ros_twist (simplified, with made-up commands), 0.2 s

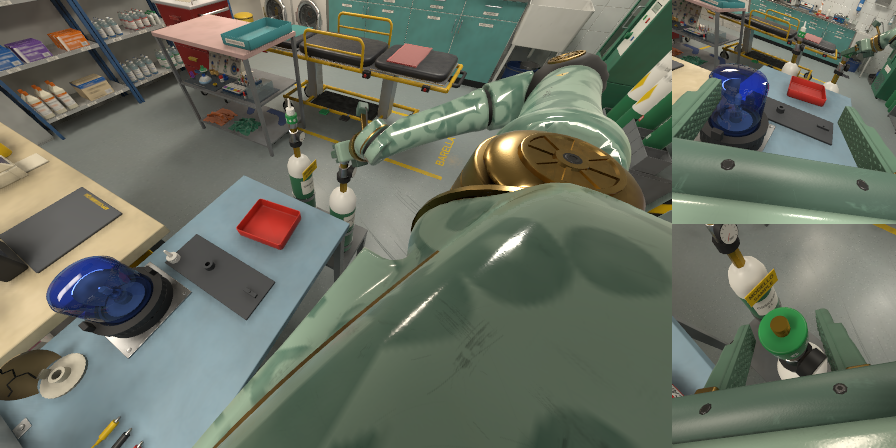R 419 -506 156, 67 -38 -64, -49 -87 0, 58. L 425 266 239, 41 -91 -7, -91 -42 4, 110. Base. Camera 89 -56 574, 36 -45 -82, -78 -63 0

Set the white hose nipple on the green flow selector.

right_twist: {linear: {x: 0.000, y: 0.000, z: 0.000}, angular: {x: 0.00, y: 0.00, z: 0.00}}
right_gripper: {position: 0.058}
left_twist: {linear: {x: 0.000, y: 0.000, z: 0.000}, angular: {x: 0.00, y: 0.00, z: 0.00}}
left_gripper: {position: 0.110}
cmd_vel: {linear: {x: 0.000, y: 0.000}, angular: {z: 0.00}}
